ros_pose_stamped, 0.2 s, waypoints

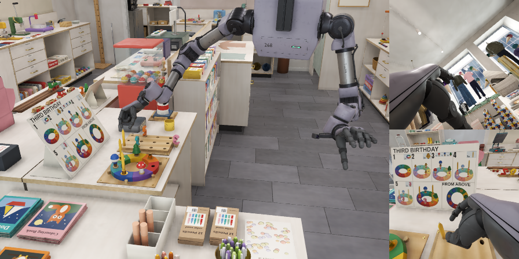R 374 -666 103, 58 12 -81, 9 -99 -8, 14, tips 15 26 124, 22 67 125, 5 43 74, -11 40 66, -27 37 59. L 602 333 269, 84 29 -45, -42 -16 -89, 96, tips 15 12 123, 26 -105 124, 5 -106 125, -16 -106 122, -40 -102 103. Base. Camera 1654 290 779, -83 -38 -41, -41 91 -1
right_pose: {position: {x: 0.3738, y: -0.6664, z: 0.1029}, orientation: {x: -0.951, y: -0.032, z: -0.304, w: 0.052}}
right_gripper: {position: 0.0137}
right_thumb: {thumb_x: 0.0148, thumb_y: 0.0263, thumb_z: 0.1243}
right_index: {index_x: 0.0222, index_y: 0.0666, index_z: 0.1252}
right_middle: {middle_x: 0.0050, middle_y: 0.0434, middle_z: 0.0741}
right_ring: {ring_x: -0.0113, ring_y: 0.0401, ring_z: 0.0660}
right_little: {little_x: -0.0270, little_y: 0.0374, little_z: 0.0595}
left_pose: {position: {x: 0.6016, y: 0.3333, z: 0.2693}, orientation: {x: -0.698, y: 0.488, z: -0.307, w: 0.425}}
left_gripper: {position: 0.0960}
left_thumb: {thumb_x: 0.0150, thumb_y: 0.0120, thumb_z: 0.1231}
left_index: {index_x: 0.0259, index_y: -0.1054, index_z: 0.1244}
left_middle: {middle_x: 0.0050, middle_y: -0.1062, middle_z: 0.1253}
left_ring: {ring_x: -0.0161, ring_y: -0.1063, ring_z: 0.1217}
left_little: {little_x: -0.0397, little_y: -0.1020, little_z: 0.1032}
base: {forward: 0.0000, left: 0.0000, turn_left: 0.000}

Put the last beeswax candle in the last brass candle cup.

right_pose: {position: {x: 0.3675, y: -0.6723, z: 0.0975}, orientation: {x: -0.942, y: -0.007, z: -0.330, w: 0.062}}
right_gripper: {position: 0.0136}
right_thumb: {thumb_x: 0.0149, thumb_y: 0.0258, thumb_z: 0.1243}
right_index: {index_x: 0.0221, index_y: 0.0666, index_z: 0.1252}
right_middle: {middle_x: 0.0050, middle_y: 0.0435, middle_z: 0.0736}
right_ring: {ring_x: -0.0115, ring_y: 0.0401, ring_z: 0.0655}
right_little: {little_x: -0.0272, little_y: 0.0371, little_z: 0.0595}
left_pose: {position: {x: 0.6017, y: 0.3333, z: 0.2694}, orientation: {x: -0.698, y: 0.488, z: -0.307, w: 0.425}}
base: {forward: -0.0001, left: -0.0001, turn_left: 0.000}
